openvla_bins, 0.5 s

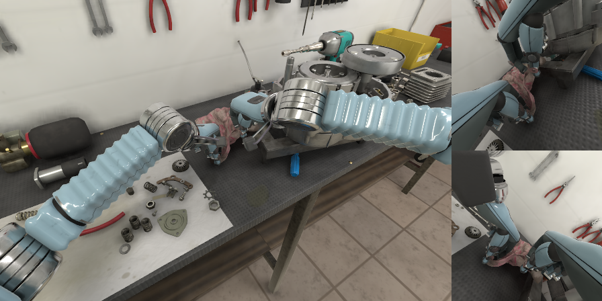R 42 -48 595, 9 64 77, -50 -64 59, 0, tips 17 83 125, 18 95 128, 6 70 80, -10 65 58, -22 62 51. L -23 22 631, 19 83 52, -20 55 -81, 0, tips 17 -81 126, 18 -96 128, 6 -64 79, -9 -155 120, -21 -61 53. Head -19 41. Camera 1357, 0 -75 -66

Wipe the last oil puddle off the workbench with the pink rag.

140 127 130 128 127 127 0 128 128 128 128 128 128 128 128 128 128 128 128 128 128 128 153 121 135 128 127 127 0 128 128 128 128 128 128 128 128 128 122 133 131 128 128 128 128 128
